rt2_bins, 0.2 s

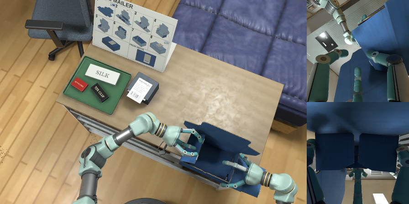R 531 -170 804, -2 92 -40, -87 18 45, 133, tips 0 -96 137, 72 50 142, -34 20 149. L 527 -5 890, 2 -98 -19, 0 19 -98, 50, tips 0 32 146, 29 -17 147, -29 -17 147. Base. Camera 260 64 2052, 30 15 -94, 43 -90 0

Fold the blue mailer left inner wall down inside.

0 128 128 128 128 128 128 5 128 124 127 135 132 126 121 132 128 128 143 119 124 128 128 161 128 128 128 128 128 128 128 128 128 128 128 128
